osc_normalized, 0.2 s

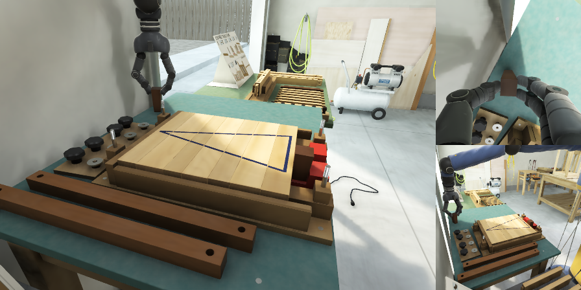R 1057 -275 81, 0 1 -100, -75 -66 -1, 25, tips 0 -24 175, 15 24 178, -15 24 177. Base. Camera 416 316 310, 49 -74 -46, -83 -55 1

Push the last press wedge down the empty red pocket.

[-0.006, 0.000, 0.078, 0.000, 0.000, 0.000, 0.86, 0.000, 0.000, 0.000, 0.000, 0.000, 0.000, 0.000, 0.000, 0.000, 0.000, 0.000, 0.000]
